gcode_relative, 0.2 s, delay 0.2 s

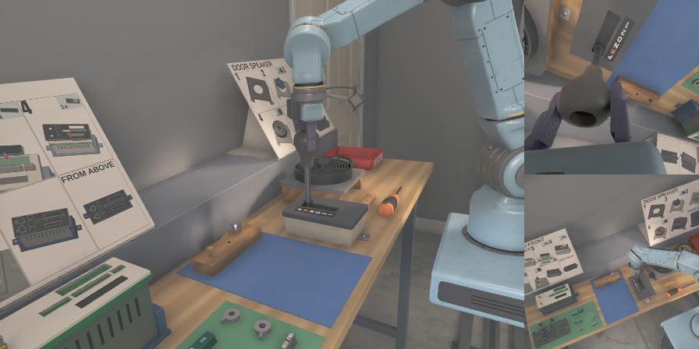R 423 261 198, 0 0 -100, -64 77 0, 54. Base. Camera 119 919 379, 52 -80 -31, -85 -52 -7

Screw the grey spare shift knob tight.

G91 G1 X10.5 Y0.3 Z-0.1 A0.0 B0.1 C-23.2 S45.8
